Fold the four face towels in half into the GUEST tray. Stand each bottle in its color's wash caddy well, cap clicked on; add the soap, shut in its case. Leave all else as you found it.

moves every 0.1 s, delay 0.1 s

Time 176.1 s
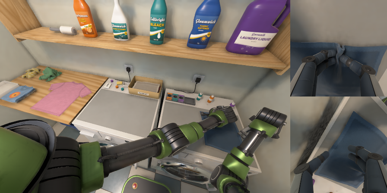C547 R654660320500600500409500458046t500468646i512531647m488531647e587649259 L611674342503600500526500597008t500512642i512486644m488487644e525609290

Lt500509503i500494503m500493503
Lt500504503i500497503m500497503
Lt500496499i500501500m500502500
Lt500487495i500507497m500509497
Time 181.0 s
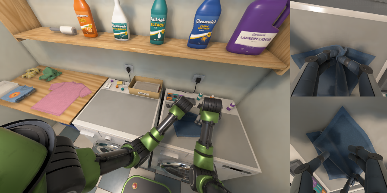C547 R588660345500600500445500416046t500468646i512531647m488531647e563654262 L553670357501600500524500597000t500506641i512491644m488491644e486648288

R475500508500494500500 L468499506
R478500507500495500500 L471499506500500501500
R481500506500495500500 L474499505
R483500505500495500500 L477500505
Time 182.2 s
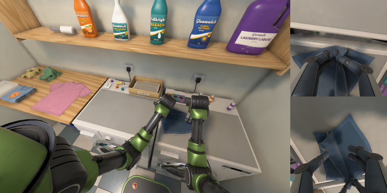C547 R575660350501600500456500410046t500468646i512531647m488531647e559653264 L534670361500600500524500597000t500506641i512491644m488491644e478652287

hold
hold
L501500500
hold
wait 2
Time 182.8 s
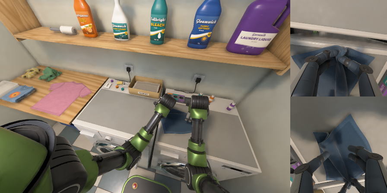C547 R575660350500600500457500410046t500468646i512531647m488531647e559653264 L535670361500600500524500597000t500506641i512491644m488491644e478651287

R500500502t500498500i500502500m500501500
R500500505t500496500i500504500m500504500
R501500509500499500500t500494500i500505500m500505500
R502501512t500497500m500504500
R502503513501498500500t500493500i500507500m500507500
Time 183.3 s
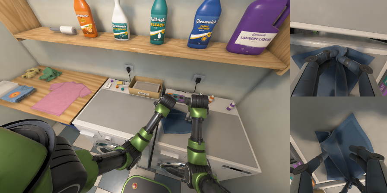C547 R575660352500600500457500410054t500464646i512535647m488535647e559653265 L535670361500600500524500597000t500506641i512491644m488491644e478651287

R502505513501498500500t500496500i500504500m500504500
R501506511t500492500i500508500m500508500
R501507508500499500500t500497500i500503500m500504500
R500510505500499500500t500495500i500505500m500505500
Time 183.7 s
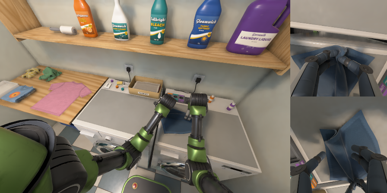C547 R576662357500600500459500409066t500458646i512541647m488541647e560652267 L535670361500600500524500597000t500506641i512491644m488491644e478652287

R500513504
R499515502t500498500
R499515501
R499514500
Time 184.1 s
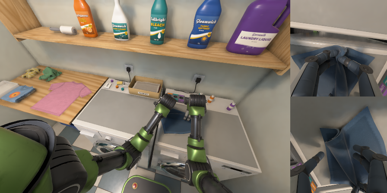C547 R576667359500600500459500409072t500455646i512544647m488544647e560652267 L535670361500600500524500597000t500506641i512491644m488491644e478652287

R499513499
R500511499
R500507499i500499500
R500504498t500504500i500497500m500497500
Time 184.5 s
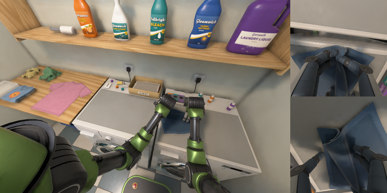C547 R576672359500600500459500409072t500455646i512544647m488544647e560653265 L535670361500600500524500597000t500506641i512491644m488491644e478652287

R499501498t500503500
R499500497t500507500i500495500m500495500
R499499497t500516498i500487499m500487499
R499499496t500502500i500498500m500498500
